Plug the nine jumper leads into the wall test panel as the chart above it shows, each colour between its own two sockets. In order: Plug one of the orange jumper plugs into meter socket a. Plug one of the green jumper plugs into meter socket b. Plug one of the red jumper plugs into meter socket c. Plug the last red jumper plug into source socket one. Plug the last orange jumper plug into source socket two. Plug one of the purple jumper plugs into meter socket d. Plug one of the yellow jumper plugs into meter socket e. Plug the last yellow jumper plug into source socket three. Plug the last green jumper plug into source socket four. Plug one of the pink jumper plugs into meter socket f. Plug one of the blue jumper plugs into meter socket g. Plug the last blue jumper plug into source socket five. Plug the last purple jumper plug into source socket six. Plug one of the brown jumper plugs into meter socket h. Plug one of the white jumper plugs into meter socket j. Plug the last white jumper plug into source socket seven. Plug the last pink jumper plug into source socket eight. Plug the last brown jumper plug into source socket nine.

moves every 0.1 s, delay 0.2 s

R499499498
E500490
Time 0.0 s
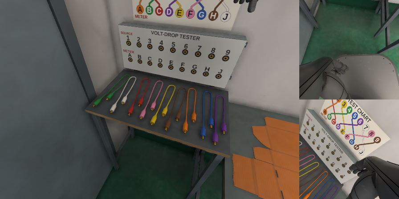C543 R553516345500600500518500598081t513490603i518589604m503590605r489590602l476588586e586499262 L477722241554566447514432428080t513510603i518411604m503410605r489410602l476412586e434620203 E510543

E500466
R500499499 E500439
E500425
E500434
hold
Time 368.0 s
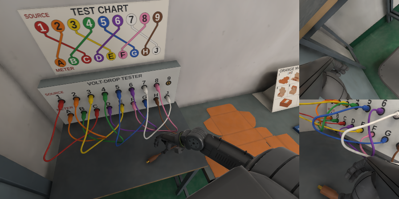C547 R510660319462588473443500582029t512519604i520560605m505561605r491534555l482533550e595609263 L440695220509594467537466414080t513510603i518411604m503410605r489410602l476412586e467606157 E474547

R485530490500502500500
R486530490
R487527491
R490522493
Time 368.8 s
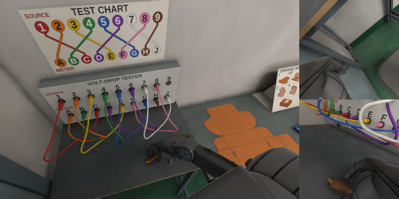C547 R504674315461588474445500584029t512519604i520560605m505561605r491534555l482533550e587616259 L440695220509594467537466414080t513510603i518411604m503410605r489410602l476412586e467606157 E474547

hold
Rt500502500i500498500m500498500
R500500500t500507500i500492500m500492500
Ri500493500m500493500
R500499500i500498500m500498500l501500499
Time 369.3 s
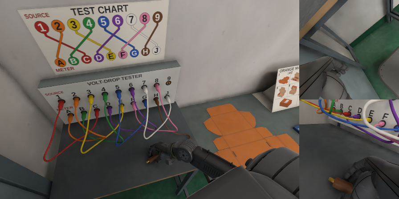C547 R503675314461588474445500584027t512520604i520559605m505560605r491534555l482533550e587616259 L440695220509594467537466414080t513510603i518411604m503410605r489410602l476412586e467606157 E474547

Rt501509498i499496499m500497499r500500498l501500498
hold
R499498500t501505499i499496499r500500497l501500498
R499496500t501507498i499495498m500496498l501500498
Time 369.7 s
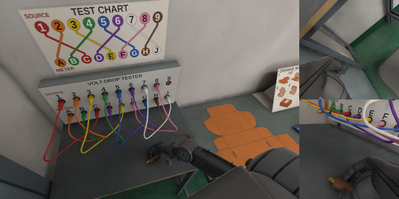C547 R503675314461588474445500584016t513526604i520554605m505555605r491534554l482533549e587616259 L440695220509594467537466414080t513510603i518411604m503410605r489410602l476412586e467606157 E474547

R499492500t501508498r500500498
R500486499i500494499m500496499r500500498l500500498
R500480499i500495499r500500498l500500498
R500476499r500500498
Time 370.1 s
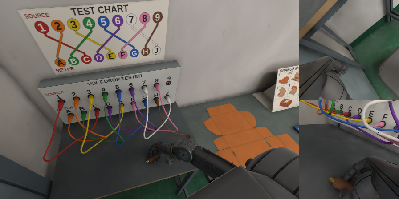C547 R503673314461588474445500584016t513526604i519554605m505554604r492533552l483533547e587616258 L440695220509594467537466414080t513510603i518411604m503410605r489410602l476412586e467606157 E474547

R500480500
Rr500501498l500501499
hold
R499498500
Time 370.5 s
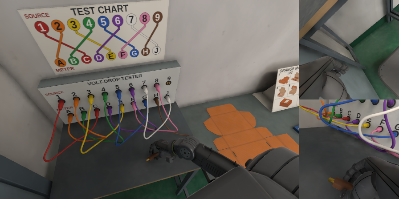C547 R503667314461588474446500584016t513525604i520553605m506554605r492533550l482533545e589615258 L440695220509594467537466414080t513510603i518411604m503410605r489410602l476412586e467606157 E474547

hold
Rr500501499l500501499
hold
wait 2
R500501500
